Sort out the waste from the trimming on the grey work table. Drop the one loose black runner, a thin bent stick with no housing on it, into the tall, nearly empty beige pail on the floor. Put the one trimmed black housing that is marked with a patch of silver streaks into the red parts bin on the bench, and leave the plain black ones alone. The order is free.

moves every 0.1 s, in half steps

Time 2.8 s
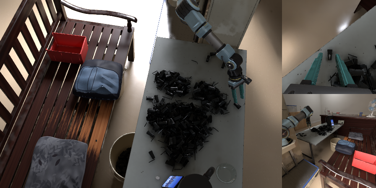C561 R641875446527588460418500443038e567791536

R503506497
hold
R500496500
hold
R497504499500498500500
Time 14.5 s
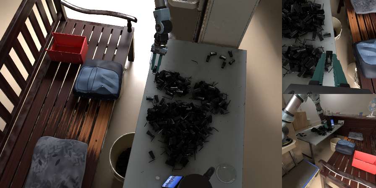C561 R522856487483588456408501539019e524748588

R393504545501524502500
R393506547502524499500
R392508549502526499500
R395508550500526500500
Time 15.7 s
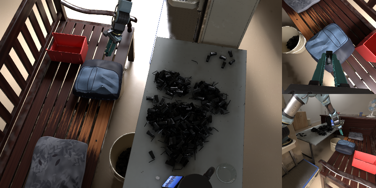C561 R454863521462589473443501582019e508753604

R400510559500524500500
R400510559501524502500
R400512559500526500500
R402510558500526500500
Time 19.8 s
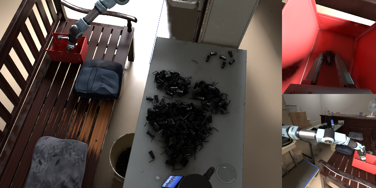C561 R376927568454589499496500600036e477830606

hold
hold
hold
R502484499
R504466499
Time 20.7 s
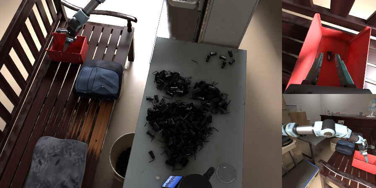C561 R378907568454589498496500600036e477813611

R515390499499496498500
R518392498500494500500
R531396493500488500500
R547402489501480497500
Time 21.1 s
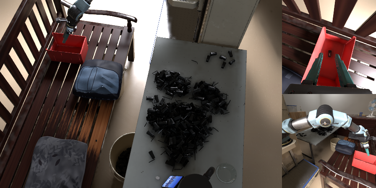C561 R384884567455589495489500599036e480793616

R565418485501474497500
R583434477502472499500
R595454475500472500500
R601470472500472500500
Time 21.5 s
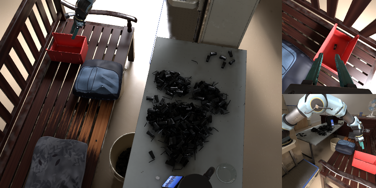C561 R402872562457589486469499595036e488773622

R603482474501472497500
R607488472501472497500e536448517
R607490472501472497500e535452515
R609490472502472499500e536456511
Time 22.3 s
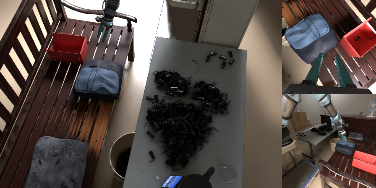C561 R448867551466590471433499574036e505751626

R609494474501472497500
R608494476502472499500
R609494478502472499500
R609496478501472497500
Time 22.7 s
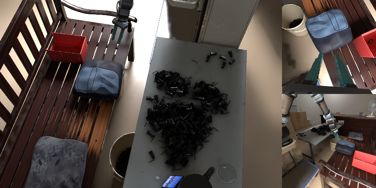C561 R471866545473590466419498559036e513744623

R610498480501472497500
R610498482502472499500
R610498482500472500500
R610500482499472498500
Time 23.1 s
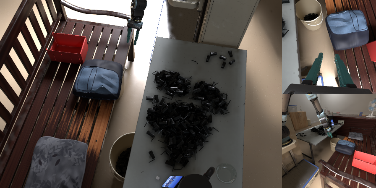C561 R495866541481590462409498541036e522738620

R611502484501472497500
R611504484501472497500
R612506486502472499500
R612506487502472499500
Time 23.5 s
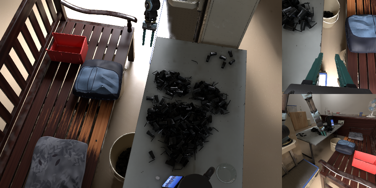C561 R518866537490591460402499521036e532734614

R612504487501472497500
R610504486499472498500
R604504488500474500500e525496476
R597504491500476500500e499504485
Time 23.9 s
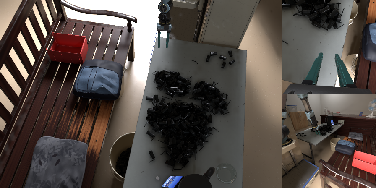C561 R541867535499591459400499501036e541732607

R569504492499484498500e492506490
R547502494501490497500e497504491
R522500496e499502496
R506498500500498500500e499500498
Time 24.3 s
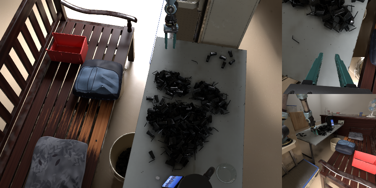C561 R550868533502591460400500495036e540732606

hold
hold
hold
R503500497499496498500
R516506492499486496500
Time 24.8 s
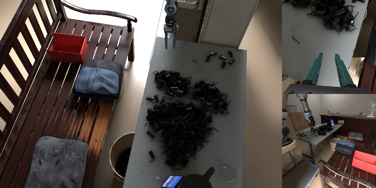C561 R550868533503591459400500493036e540732605

R535512485497472491500
R554518479495460487500e491518463
R568520476494448483500e498520448
R578520474489440481500e492528437
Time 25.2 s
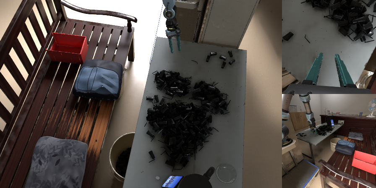C561 R561871529523589460407508465036e537736598

R581522477484436480500e488534432
R579520478478436480500e493540428
R575518484474438482500e502540427
R564516490473444484500e509538431
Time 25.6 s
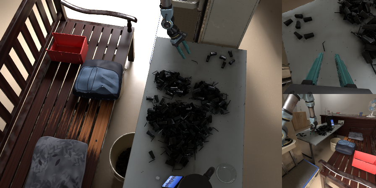C561 R578876524553578466435512425036e536744583

R553512494474452486500e514536438
R543508495476462487500e513530448
R529506498480472492500e512524462
R517504500488482496500e509516478
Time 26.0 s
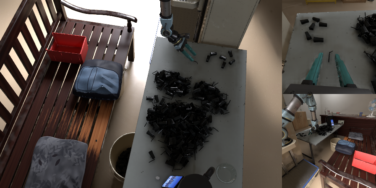C561 R587879523568567471460502408036e539751571

R507500502495492498500e505508490
hold
R500498500
hold
hold
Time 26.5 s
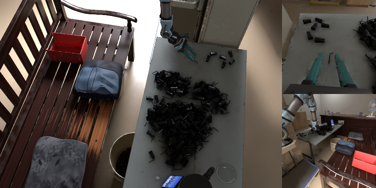C561 R588879523570566472463500407036e540751570

R500502500
R500508500
R500510500
R499510498
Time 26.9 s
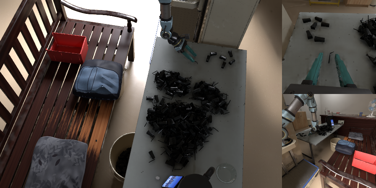C561 R588881523570566472463500407036e539753569

R499510498
R502510499
R500510500
R500510500
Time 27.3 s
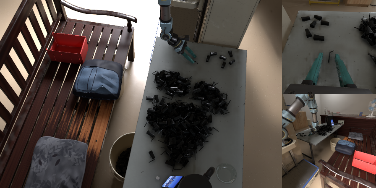C561 R588883523570566472463500407036e538755567

R500510500
R501510502
R500510500
R500498500
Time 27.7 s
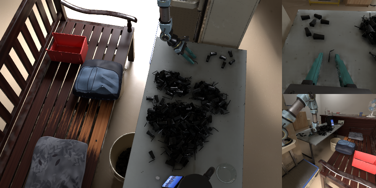C561 R588884523571565472463500407036e537756566

hold
hold
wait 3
R500498500500500500464
hold
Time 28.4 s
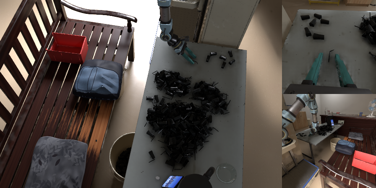C561 R588884523570566472463500407033e537756566

hold
R499500503
hold
hold
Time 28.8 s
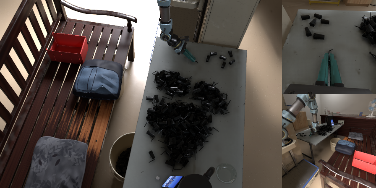C561 R588884523570566472463500407003e537756566

R500498500
R500490500
R500480500
R494464500501504497500
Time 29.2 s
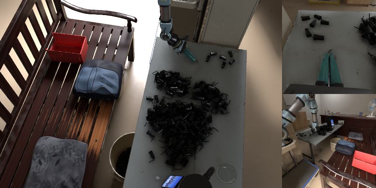C561 R588882523570566472463500407003e538755568

R487446498502510495500
R485448499502510493500
R485464499500508494500
R489482500
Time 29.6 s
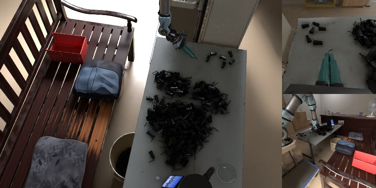C561 R585873522571563468457503410003e539748574

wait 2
R500498500
hold
R498498501500502500500
R489496498502506499500
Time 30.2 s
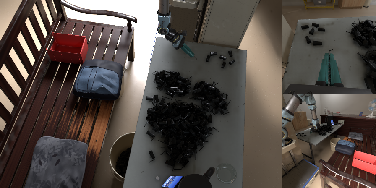C561 R584872522571563468456503410003e539748575

R475494494504514499500
R456490490506522498500
R442488487506530498500
R433486484508534497500
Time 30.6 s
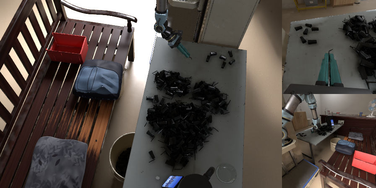C561 R575871520566563459443507418003e538746579

R428486483508536497500
R424486485505536496500
R423488487502536495500
R423490487501538496500
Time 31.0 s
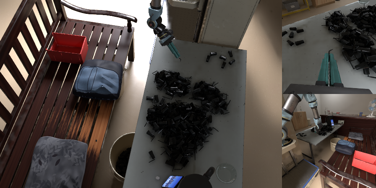C561 R559868517555563446424512436003e535744584

R421492488499538496500
R418494491494536496500
R419496493490536497500
R420500495489536498500
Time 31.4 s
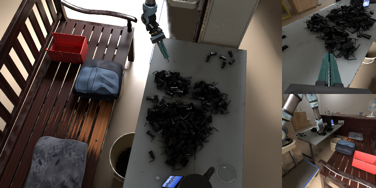C561 R542867515540560430410513459003e531744587

R422504500487536500500
R421508505485536501500
R424512508485534501500
R426518514485534501500e469532484
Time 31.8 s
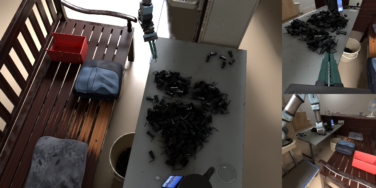C561 R525869516520552417402510483003e524748587

R431526520485534501500e489540451
R436534529485534499500e505554420
R441542536485536499500e501570413
R444552546486536497500e479586425
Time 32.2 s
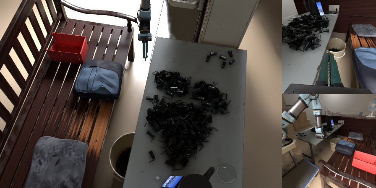C561 R511876522498543410401509507003e523759574

R449562554487534494500e458600443
R456572560486534490500e453618445
R463580562488534490500e464636441
R469586562488530490500e459642457
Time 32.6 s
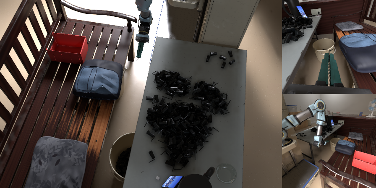C561 R501891534477535409406517531003e514784561

R472588559488530490500
R475594554488530490500
R478596546489528493500
R480600539492528494500e455626529
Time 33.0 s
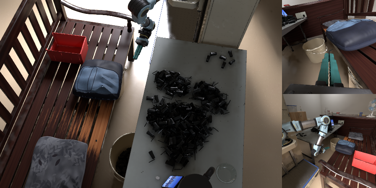C561 R496912546460529413416526548003e503814561

R482600532492528496500
R481598524493528498500e496616512
R485592518496526499500e527606486
R490578512496522501500e543586472
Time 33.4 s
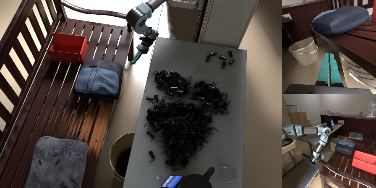C561 R492933551444526421427530562003e501839564

R490564508499518503500e544568474
R493546505498514501500e539548478
R495532504498510501500e532534482
R497516503500506500500
